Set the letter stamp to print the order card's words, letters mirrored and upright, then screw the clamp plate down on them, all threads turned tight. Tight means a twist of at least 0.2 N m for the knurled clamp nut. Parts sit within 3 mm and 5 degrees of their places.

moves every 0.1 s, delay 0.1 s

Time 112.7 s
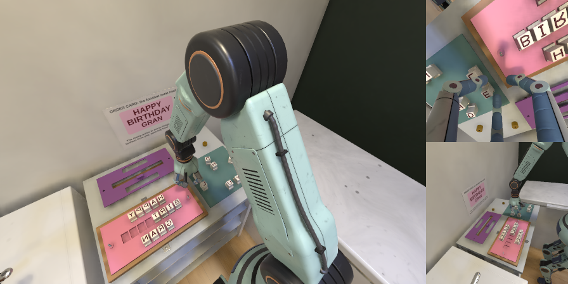C547 R477660349500600500410500544039t500473646i524514646m477514647e508526308

R541500544
R536503540
R529507533
R520511523
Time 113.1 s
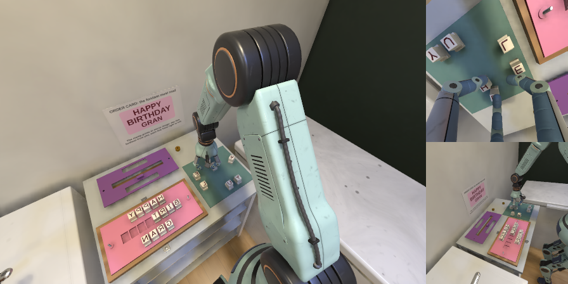C547 R495661367499600499410500544039t500473646i524514646m477514647e515529317

R511512512501500500500
R504510504
hold
hold
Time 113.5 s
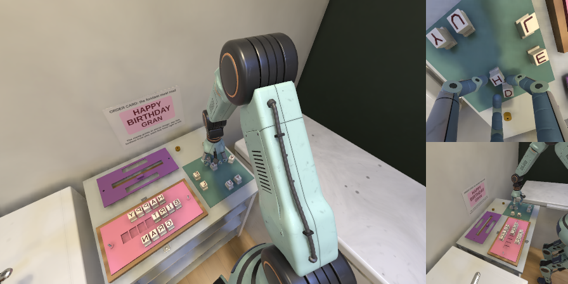C547 R501665374499600500410500544039t500473646i524514646m477514647e517533323

hold
hold
hold
R499508501
R499515501t500504500i496498500m504497500
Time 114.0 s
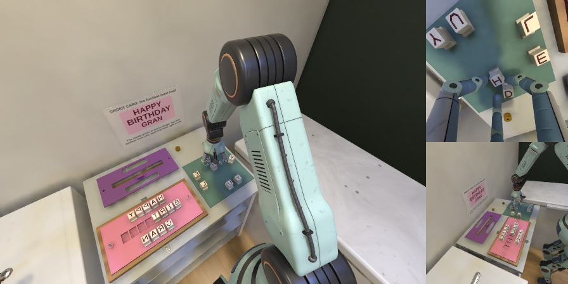C547 R501665374500600500410500544039t500473646i524514646m477514647e517533323

R499516501
R500514500t500504500i496498500m504497500
R500508500t500504500i496497500m504498500
Rt500503499i496498498m504498498
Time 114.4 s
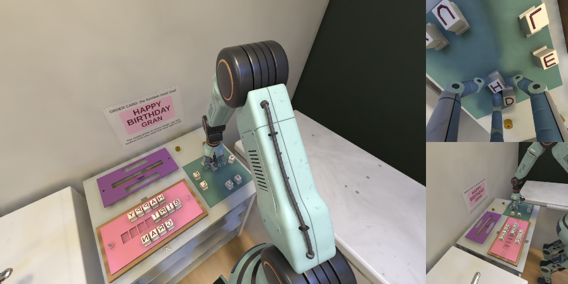C547 R500672374500600500410500544031t500477646i520512647m480511647e516537326

R500500500t500506498i493496497m508496497
Rt500508496i490494495m511493494
R500498500i492495497m509493496
R500490500t500504499i497498499m505495498
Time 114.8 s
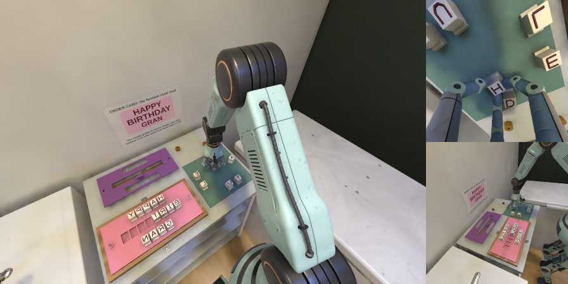C547 R500672374500600500410500544024t500479646i516509645m483511646e516538327

R500480499t500504499
R496469495
R490464489t500505498m505495497
R478472476
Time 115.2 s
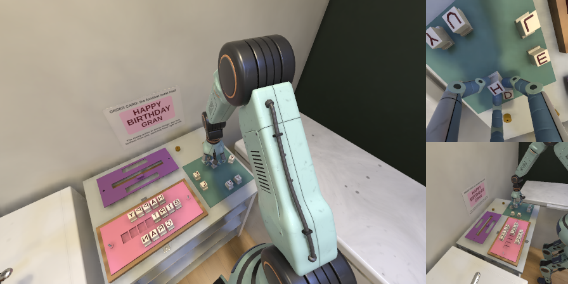C547 R500664373499600500410500544024t500479646i516509645m483510646e517533322

R466485464500499499500
R459494457
R457499454
R456500454t500506498i495498498m506494497
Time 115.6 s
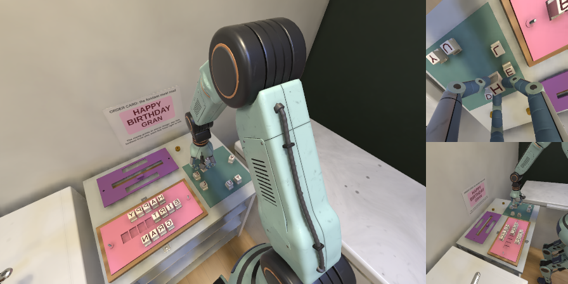C547 R487656359501600501410500543024t500479646i516509645m483510646e513526311

R455500452499500501500t500507497i494497497m507493496
R456500453t500508497m508493496
R455500453i494496497
R455501452
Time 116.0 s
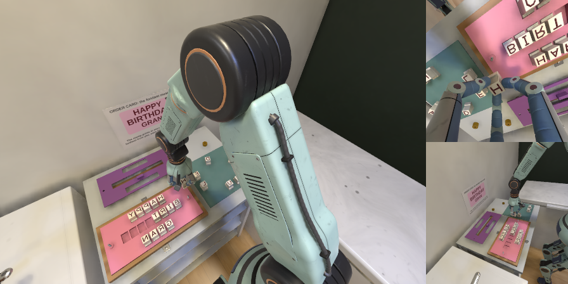C547 R468656339501600500410500543023t500479646i515509645m483510646e505524302

R455501453
R456501454
R460503458
R470511468
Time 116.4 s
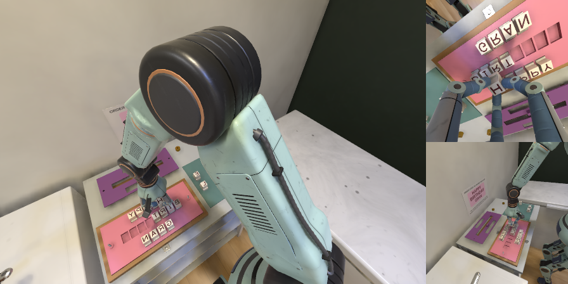C547 R448656319501600501410500543023t500479646i515509645m483510646e496525293

R479519478
R490520490
R496517497t500506497i497497498m506493496
R500509500t500505498i498498499m505494497
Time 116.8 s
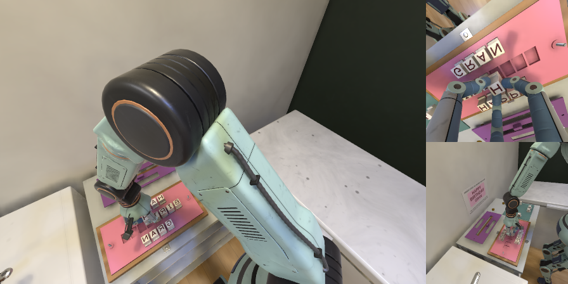C547 R439663308501600500410501543023t500479646i515509645m483510646e487530291

Ri499498499m504494497
hold
hold
hold
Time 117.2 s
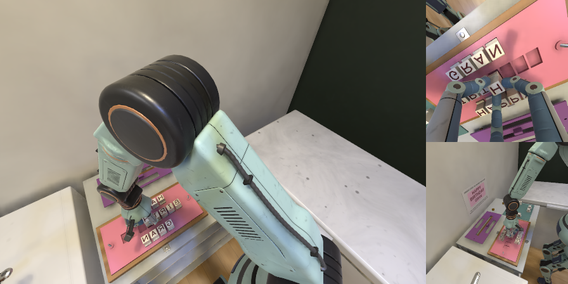C547 R439665308500600500410500543024t500478646i516509645m482509646e486531292

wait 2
R500504501499501499500
R499508502498503499500
R499508502
R500507501500501499500
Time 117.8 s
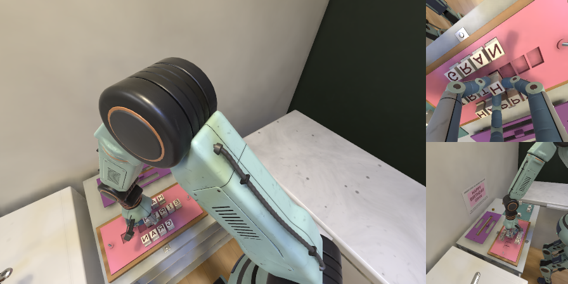C547 R439667309501600498411502545024t500478646i516509645m482509646e485532293

R500506500
R500506499
R500505500t500508497i497499499
Rt500509496i496499498
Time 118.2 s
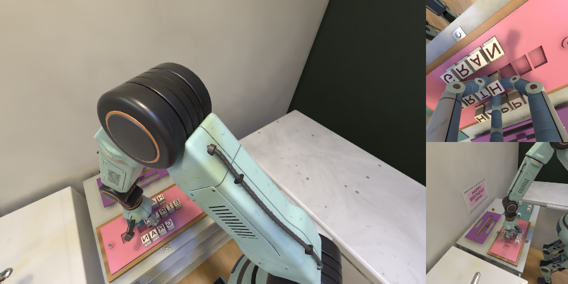C547 R439669309502600499411502546024t500477646i516508644m483508645e483534293

Ri495498498m505494498
hold
hold
R500498500500500501500
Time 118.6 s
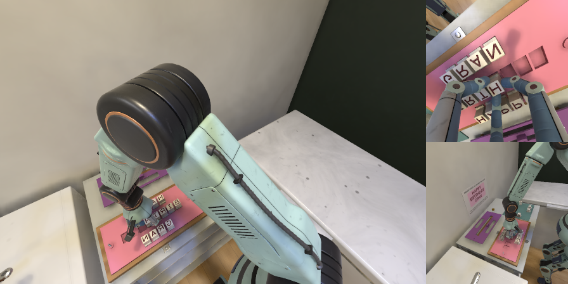C547 R439669309502600499411502546023t500477646i515508644m483508644e483534293

R500493500
R500490500501500501500t500510496
R500487500t500507497i500499500m504496498
R501488500
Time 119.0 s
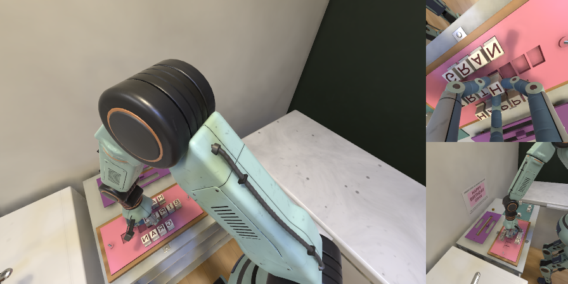C547 R439667309501600499411501546023t500478646i515509644m482509646e485532292

R500491500500500501500i500498500m504495498
R500495500
hold
hold
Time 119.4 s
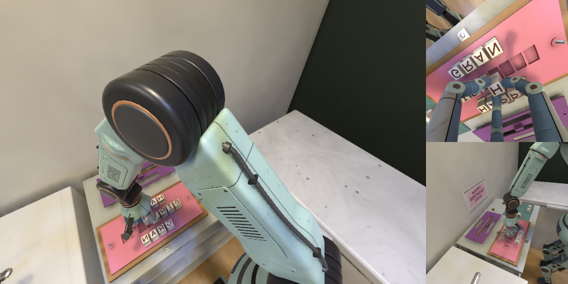C547 R439663309500600500411500546024t500479645i516509645m482510646e488529291

hold
hold
R500505500500499499500
R500510500499498498500
R500512499498498498500
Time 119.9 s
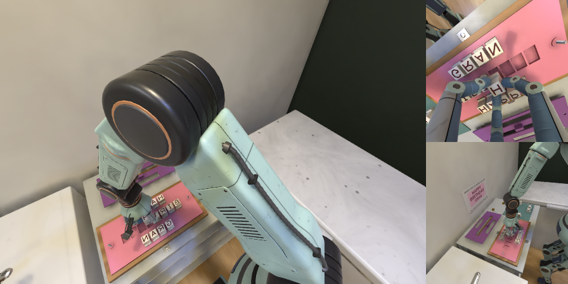C547 R439663309500600500411500545024t500479645i516509645m482510646e487530292

R500510500498499499500
R500508500
R500506500
R500506499
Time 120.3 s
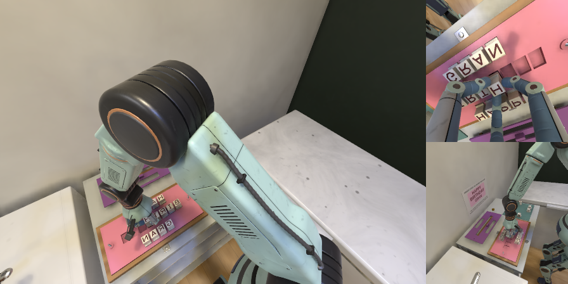C547 R439668309502600497410503544024t500479645i516509645m482510646e484533293

R500506500
R500504500
hold
hold
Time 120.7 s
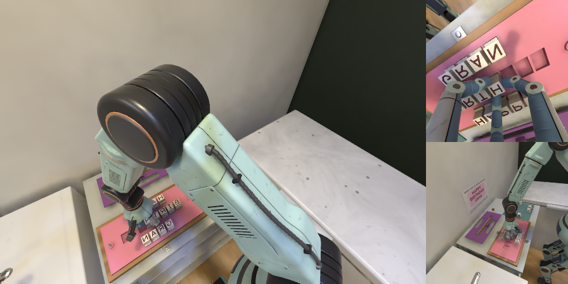C547 R439670309502600497410503544024t500479645i516509645m482510646e483534294

Rt500504499i499499499m504495498
Rt500501500i499500500m501498500
Rt500499500i501501500m499501500
Rt500498500i502501500m498501500
hold
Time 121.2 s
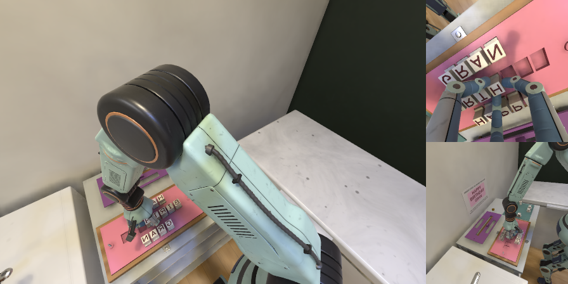C547 R439670309502600497410503544025t500478646i516509645m481510646e483534294

hold
hold
Ri502501501m499501500
Rt500499500i503502501m498501500
Ri503502501
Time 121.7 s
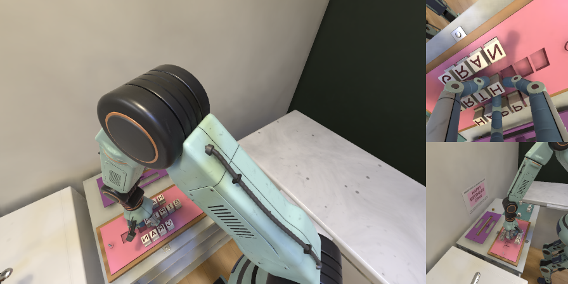C547 R439670309502600497410503544029t500477646i518510645m480511646e483534294

Rt500499501i503502501
R500499500t500499501
R500491500
R501483501
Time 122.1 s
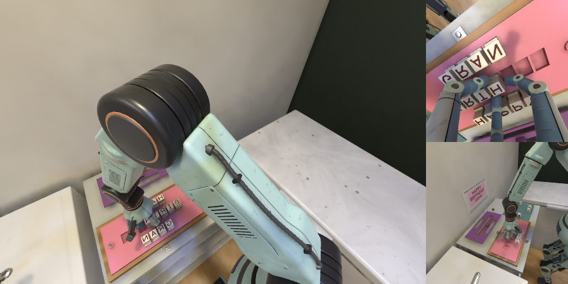C547 R439670309502600497410503544034t500475647i521512646m478512646e483534294

R507479509500501499500
R515478519500502499500t500498500i502501500m498501500
R524485533500504500500
R531494543501506500500
